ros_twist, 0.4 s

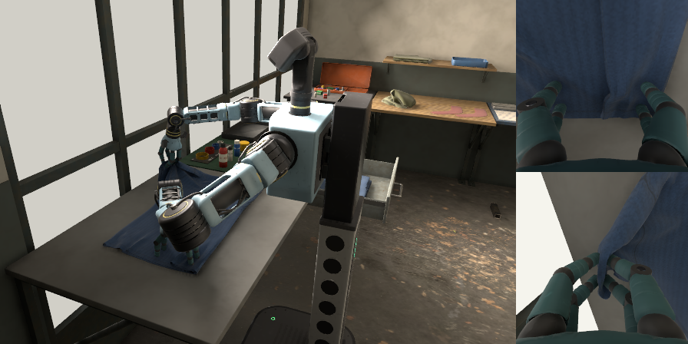R 661 -205 856, 25 -7 -97, -94 23 -26, 0, tips 19 -8 132, 19 8 132, -19 6 133, -19 -9 133. L 360 242 762, -4 0 -100, -100 2 4, 107, tips 18 60 131, 19 -63 130, -19 -63 131, -19 60 131. Base. Camera -223 1137 1512, 31 -86 -40, -94 -35 3

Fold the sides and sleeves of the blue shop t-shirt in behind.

right_twist: {linear: {x: 0.000, y: 0.000, z: 0.000}, angular: {x: 0.00, y: 0.00, z: 0.00}}
right_gripper: {position: 0.000}
right_thumb: {thumb_x: 0.000, thumb_y: 0.000, thumb_z: 0.000}
right_index: {index_x: 0.000, index_y: 0.000, index_z: 0.000}
right_middle: {middle_x: 0.000, middle_y: 0.000, middle_z: 0.000}
right_ring: {ring_x: 0.000, ring_y: 0.000, ring_z: 0.000}
left_twist: {linear: {x: 0.019, y: 0.002, z: 0.035}, angular: {x: 0.00, y: 0.00, z: 0.02}}
left_gripper: {position: 0.105}
left_thumb: {thumb_x: 0.000, thumb_y: 0.000, thumb_z: 0.000}
left_index: {index_x: 0.000, index_y: 0.005, index_z: 0.001}
left_middle: {middle_x: 0.000, middle_y: 0.006, middle_z: 0.000}
left_ring: {ring_x: 0.000, ring_y: 0.000, ring_z: 0.000}
cmd_vel: {linear: {x: 0.000, y: 0.000}, angular: {z: 0.000}}
